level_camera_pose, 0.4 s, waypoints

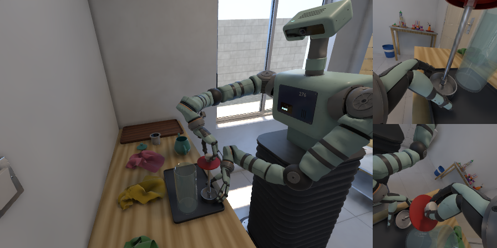R 66 371 549, 0 100 1, 63 1 -78, 21, tips 13 22 105, 18 55 106, 3 57 105. L 80 558 553, -77 58 -28, -34 1 94, 81, tips 13 10 103, 18 -89 104, 3 -90 105. Base. Camera 592, -2 39 92, 100 6 0
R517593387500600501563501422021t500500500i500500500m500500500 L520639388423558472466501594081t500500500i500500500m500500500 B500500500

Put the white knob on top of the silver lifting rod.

R517593387500600501563501422007t501516496i499491498m500493498 L517642387423558472466500594081
